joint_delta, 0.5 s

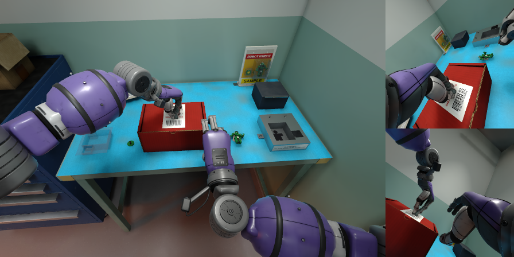R joints 40 37 -66 121 -63 -75 88, 480 -100 161, 84 -8 -53, 53 -4 85, 60, tips 15 10 124, 24 84 125, 6 84 125, -10 40 66. L joints 88 19 -73 69 65 -51 1, 620 -13 123, 3 -2 -100, -70 72 -3, 0, tips 15 -44 124, 24 -50 125, 7 -50 125, -10 -43 56. Torso joints 468. Base. Head -8 47. Camera 147 -12 556, 68 -9 -73, -14 -99 0

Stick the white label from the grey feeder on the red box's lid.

R499499501498498500502501t500500500i500500500m500500500r500501500 L474555494626449479583500t501488495i499505498m499506497r500500500 B500500500
